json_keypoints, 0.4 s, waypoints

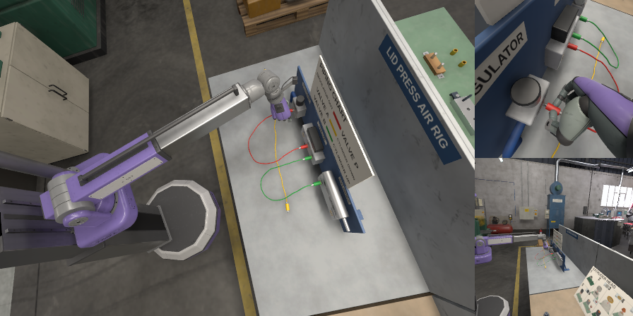R 924 13 76, 43 29 -86, -26 -87 -42, 0, tips 17 37 105, 19 57 103, 7 32 69, -8 29 63, -17 31 56. Base. Camera 627 -396 980, 0 34 -94, 88 -44 -16
{"arm": {"points": [872.7, -21.1, 178.5, 927.1, 22.0, 80.1, 921.9, 4.7, 71.7], "thumb": [17.4, 36.6, 104.7], "index": [19.1, 57.1, 103.1], "middle": [6.5, 32.3, 69.2], "ring": [-8.1, 28.6, 63.5], "little": [-17.0, 30.7, 55.7]}, "base": [0.0, 0.0, 0.000]}

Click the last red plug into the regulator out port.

{"arm": {"points": [861.1, -19.0, 179.1, 915.0, 24.4, 80.6, 909.8, 7.0, 72.1], "thumb": [19.5, 52.6, 92.7], "index": [22.1, 43.0, 93.1], "middle": [7.6, 32.3, 68.2], "ring": [-8.2, 28.3, 61.9], "little": [-17.0, 30.7, 54.7]}, "base": [0.1, 0.0, 0.000]}
